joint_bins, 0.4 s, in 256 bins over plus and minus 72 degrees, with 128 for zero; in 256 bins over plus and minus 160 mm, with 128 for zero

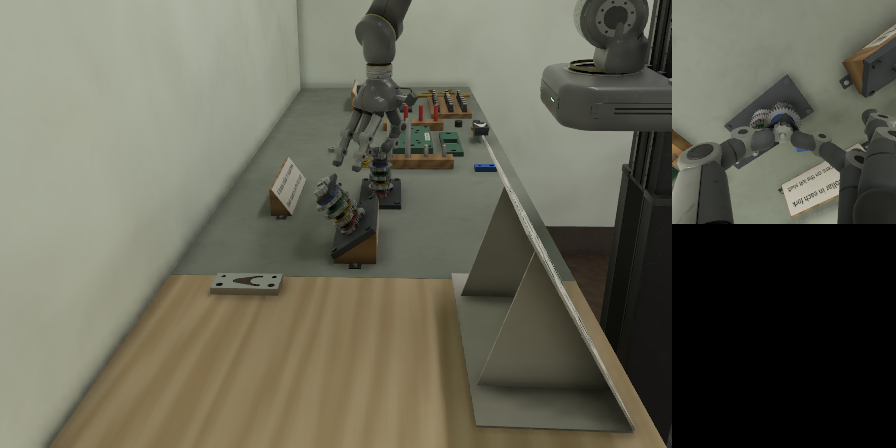R joints 4 34 -10 119 4 32 -82, 509 -99 123, 0 0 -100, 62 78 0, 18, tips 0 -24 159, 30 107 170, 0 18 160, -30 107 170. Torso joints 867. Base. Camera 411 1360 552, 13 -91 -38, -99 -13 -3

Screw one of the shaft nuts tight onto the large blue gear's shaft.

111 131 108 128 151 132 183 7 128 128 128 128 122 131 128 128 128 128 126 129 128 128 128 128
